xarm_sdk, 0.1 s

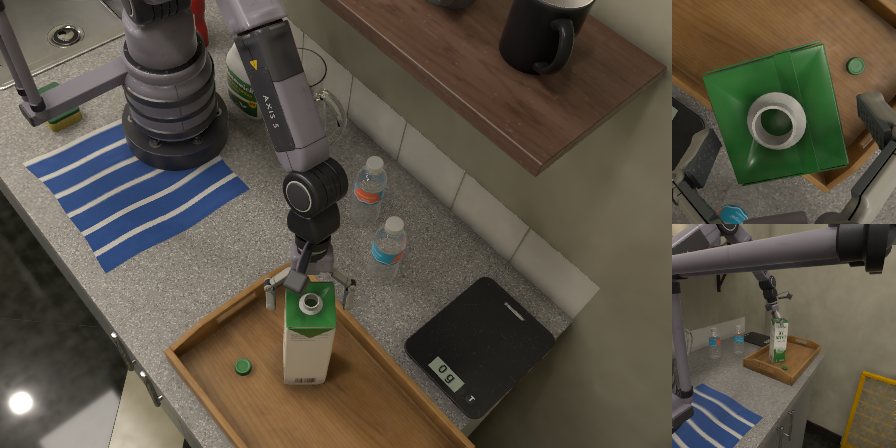R 537 -121 211, 26 -21 -94, -63 -77 0, 92. Camera 815 -408 1031, -36 41 -83, 66 75 8
arm.set_servo_cartesian([536.9, -120.6, 211.2, -179.8, -19.7, -39.4])
arm.set_gripper_position(846)

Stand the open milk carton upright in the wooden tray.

arm.set_servo_cartesian([534.0, -120.2, 239.8, -179.7, -19.6, -39.4])
